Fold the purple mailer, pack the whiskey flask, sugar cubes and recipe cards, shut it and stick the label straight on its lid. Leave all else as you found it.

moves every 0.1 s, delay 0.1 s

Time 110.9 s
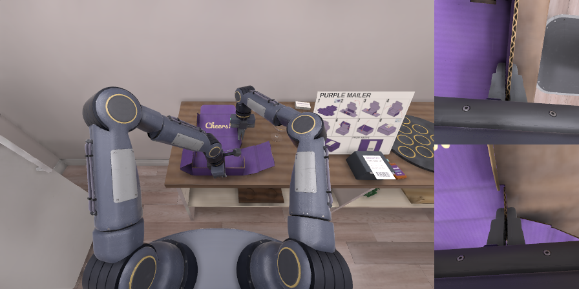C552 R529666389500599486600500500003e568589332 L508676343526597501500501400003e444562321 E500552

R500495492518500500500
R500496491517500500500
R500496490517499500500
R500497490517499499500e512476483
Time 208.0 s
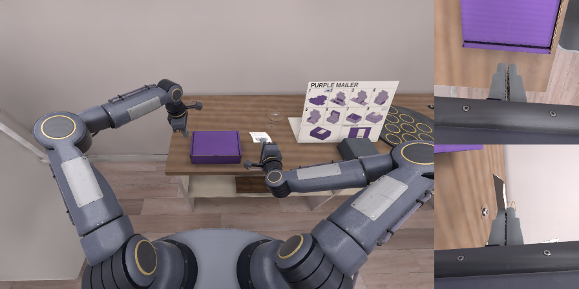C552 R542640366500526597500403526000e608584307 L465646377510599500501500400003e408578318 E500552

R442499504e445511551
R442499504501500500500e440506545
R441499504e435498537
R441500505501499500500e434498529
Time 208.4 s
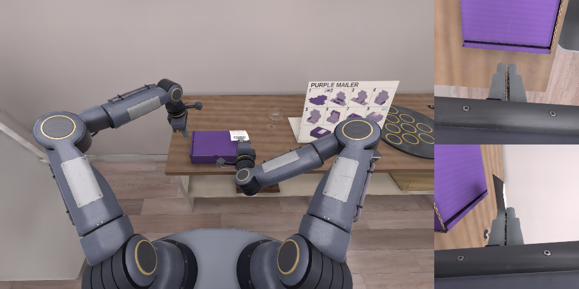C552 R518640368500524597500403524000e584587326 L465646377510599500501500400003e408578318 E500552

R445500504e440497520
R466499501e463498510
R487499499
hold
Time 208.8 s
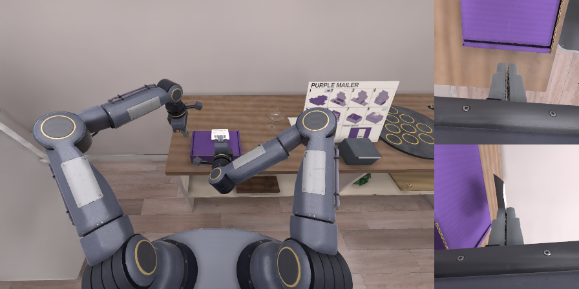C552 R503640370500524597499403524000e568586331 L465646377511599500501500400003e408578318 E500552

hold
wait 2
R501499499
R502499499
hold
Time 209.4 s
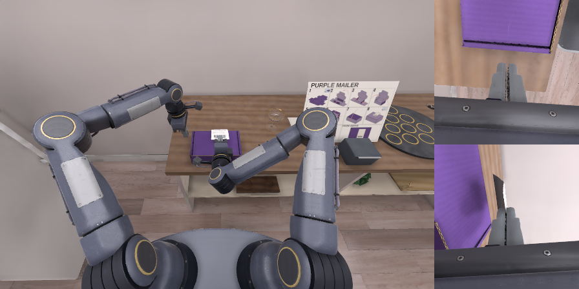C552 R503640370499524597499403524000e568586331 L465646377511599500501500400003e408578318 E500552

hold
hold
R500513499 L521499507500500502500
R500526498501500501500 L542499515500500503500
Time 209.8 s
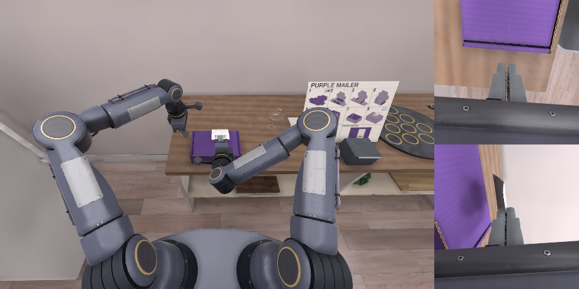C552 R504642370499524597499403524000e568587332 L468646378510600500501500400003e411578320 E500552

R500529497502500501500e491526510 L554500519500500504500
R500524495504500501500 L552501518500499504500
R500520494505500500500 L546506514501500504500e548515521
R500517494505500500500 L541512511501500503500
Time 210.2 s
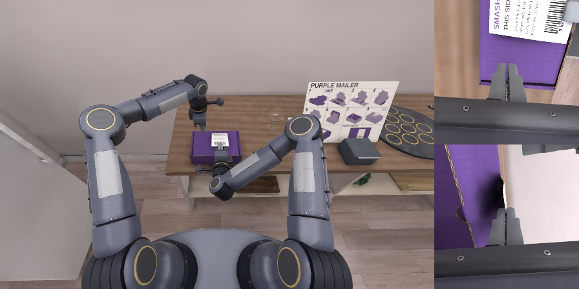C553 R503653368499519598500402519000e563597335 L488647385504600500501500400003e431583330 E500552

R500511496 L537517509500500503500
L532517508500500503500
L524519505
L513519502501500501500
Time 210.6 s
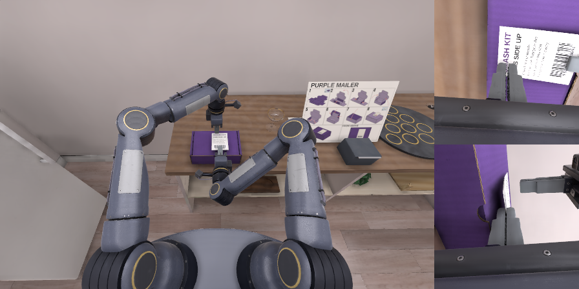C553 R503656367499517599500401517000e561600336 L501655389500600499501499400003e446589334 E500552

L505515500
R500499499500500500512 L501510500
L500505499
hold
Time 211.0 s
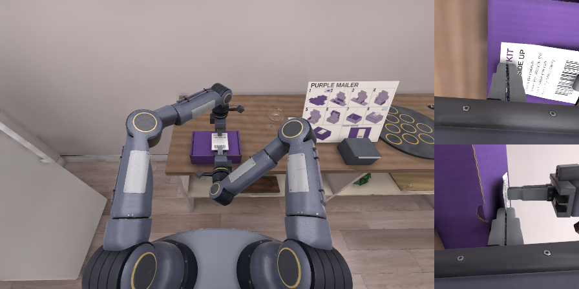C552 R503656368499517599500401517000e561600336 L503659389500600500501500400003e447591335 E500552

hold
hold
hold
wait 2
R500500497
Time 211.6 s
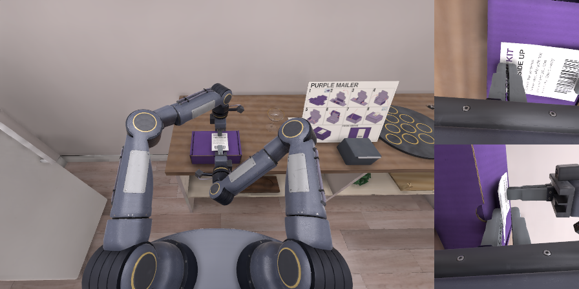C552 R503655368499517599500401517012e561600336 L503659390500600500501500400002e447591335 E500552

R500498487
R500496475499500500500
R500500466492500500500e499505501
R500508468485500500500e499499499
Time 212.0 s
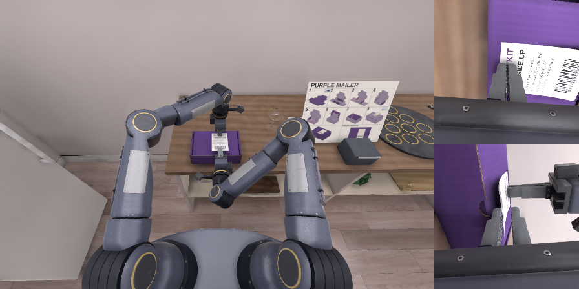C552 R503655361499519598500402519012e560601336 L503659390500600500501500400002e447591335 E500552

R501522479481500500500e501495498
R500530493482500500500
R500524504485500500500
R500510508490500500500 L500503498
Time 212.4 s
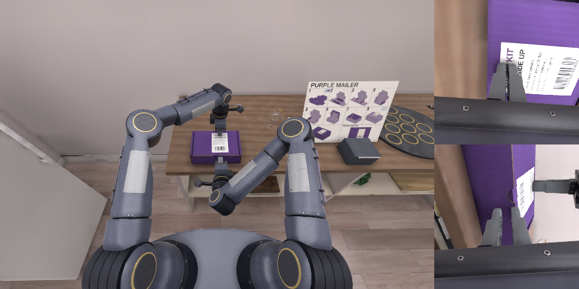C552 R504664355499542591500409542012e562599336 L503659390500600500501500400002e447591335 E500552

R500502506 L500503490
L500504481
L500504474e485496498
R499499501500500500500 L500504472
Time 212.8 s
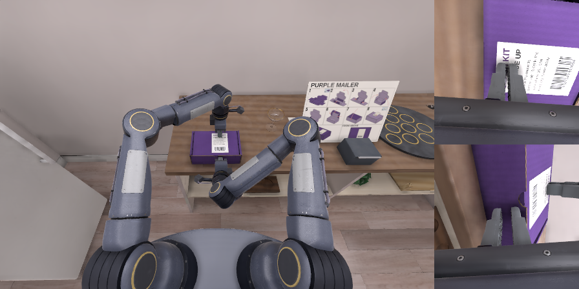C552 R503665356499548588500412548012e564598335 L503659386500600502502502400004e443588334 E500552

L500504471
R500499501 L500504471
L500504471
L500504471
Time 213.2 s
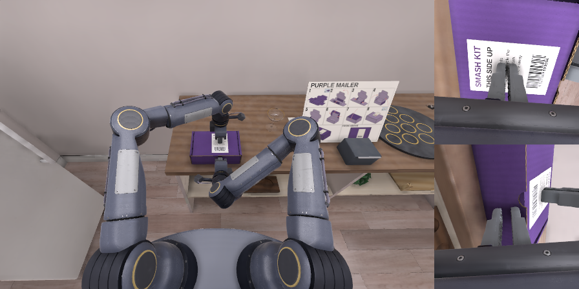C552 R503665356499548587500412548012e564598335 L503659376500600502501502400004e439585332 E500552

L500504472
L500504473e492498498
L500504481e494502500
R500498500 L499501489
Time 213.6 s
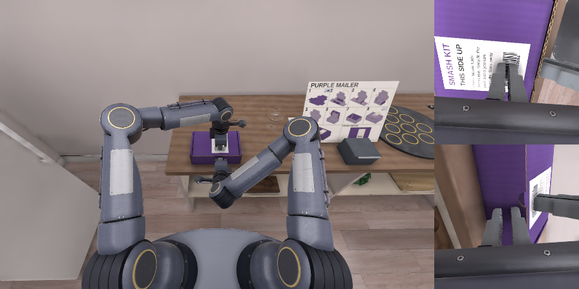C552 R503665356499548588500412548012e564598335 L503659367500600502501502400004e436583331 E500552

R503489494499500500500 L498489494
R507479487497500500500e512485494 L493475495499500500512
R511473481496500500500e518480492 L481470497502500500500
R514472481494500500519e522476488 L467475498503500500524
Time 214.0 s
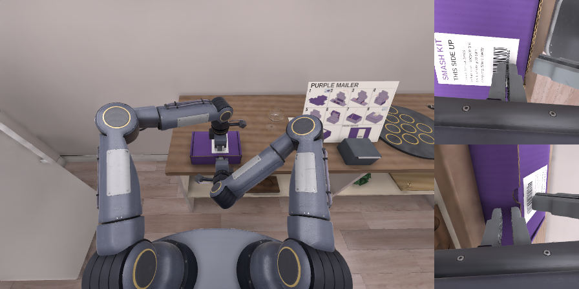C553 R505660353499551586500414551012e568593333 L501653366500600501501501400005e432578328 E500552

R522471483490500499500e536467479 L458481499504500500500
R531472484485500499538e552460465 L456484498504500500512
R538471484483500500500e562458451 L455484498505500500500
R536472485483500500500e558462445 L455484498505500500512
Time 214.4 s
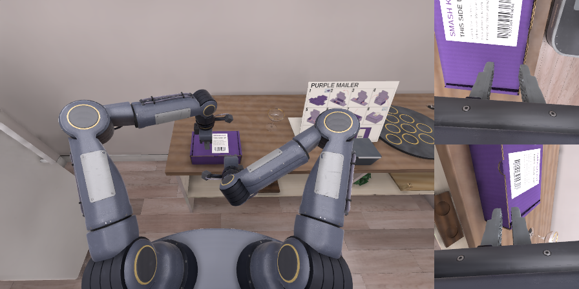C552 R516648346499564577500423564018e587577320 L485646365500600507501507400038e417571319 E500552

R523481490488500500500 L454485498505500501500
R508493496 L458486498504500501500
L473491499
L489496499
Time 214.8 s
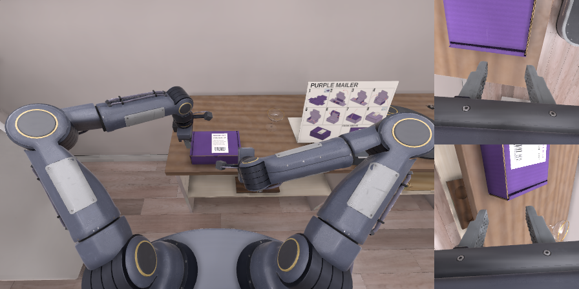C552 R524642343499574567500433574050e597571310 L467640365500599514501514401050e407565309 E500552

L500500499500500500500
hold
hold
L500499499
